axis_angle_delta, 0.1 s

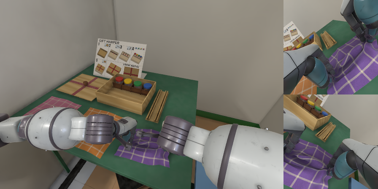R 669 -197 854, 0 0 -100, 100 -2 0, 0, tips 19 43 154, 27 62 154, 6 62 155. L 667 -32 821, 7 -1 -100, -99 14 -8, 0, tips 21 -40 152, 29 -58 153, 7 -55 151. Base. Camera 312 -190 1376, 77 22 -60, 29 -96 1

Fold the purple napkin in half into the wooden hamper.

right position: 0.0 0.0 0.0; thumb: 0.6 3.2 -1.3; index: 0.2 -2.0 -0.9; middle: 0.1 -1.0 -0.6
left position: 0.2 0.0 -0.2; rotation: 0.35 -0.91 0.24 0.1; thumb: 0.3 -2.4 -0.8; index: 0.0 1.6 -0.8; middle: 0.0 0.3 -0.1
base: 0.0 0.0 0.0
